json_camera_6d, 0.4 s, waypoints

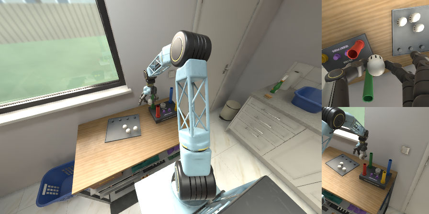R -100 -53 1009, -7 72 69, -100 -1 -9, 36, tips 0 -30 175, 30 95 177, 0 30 177, -30 95 176. Base. Camera 938, 0 -72 -69
{"arm": {"position": [-0.100, -0.053, 1.009], "rotation": [0.053, 0.698, -0.714, -0.996, -0.015, -0.088], "gripper": 0.036, "thumb": [0.000, -0.030, 0.175], "index": [0.030, 0.095, 0.177], "middle": [0.000, 0.030, 0.177], "ring": [-0.030, 0.095, 0.176]}, "base": [0.000, 0.000, 0.000]}

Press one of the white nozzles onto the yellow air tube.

{"arm": {"position": [-0.006, -0.081, 1.027], "rotation": [0.086, 0.696, -0.713, -0.994, 0.012, -0.108], "gripper": 0.021, "thumb": [0.000, 0.004, 0.161], "index": [0.030, 0.094, 0.177], "middle": [0.000, -0.020, 0.152], "ring": [-0.030, 0.095, 0.176]}, "base": [0.000, 0.000, 0.000]}
